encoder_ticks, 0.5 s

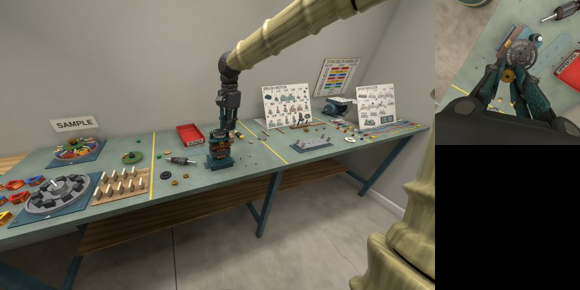R joints 161 20 18 104 153 65 89, 682 -223 205, 0 0 -100, 90 43 0, 22. Torso joints 429. Base. Head -15 33. Camera 136 -25 478, 81 -22 -54, -27 -96 0
3876,2278,2257,3233,3786,2789,3059,22,429,0,0,2048,1872,2423

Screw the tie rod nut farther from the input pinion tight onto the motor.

3901,2173,2160,3234,3918,2748,3612,0,429,0,0,2048,1870,2423
